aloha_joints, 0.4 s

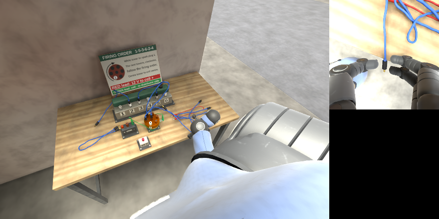R joints -13 -2 33 124 59 -107 -1, 395 -534 32, 27 2 -96, 4 -100 -1, 26, tips 0 -25 158, 15 24 160, -15 23 160. Torso joints 938. Base. Head -38 50. Camera 112 -54 900, 51 -40 -77, -62 -78 0
[-0.221, -0.033, 0.576, 2.161, 1.033, -1.869, -0.016, 0.17, 0.000, -0.025, 0.158, 0.015, 0.024, 0.160, -0.015, 0.023, 0.160, 0.938, 0.000, 0.000, 0.000, -0.669, 0.869]

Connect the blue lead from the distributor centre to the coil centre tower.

[-0.152, -0.125, 0.678, 2.112, 1.074, -1.813, -0.219, 0.17, 0.000, -0.025, 0.158, 0.015, 0.023, 0.160, -0.015, 0.024, 0.160, 0.938, 0.000, 0.000, 0.000, -0.669, 0.869]
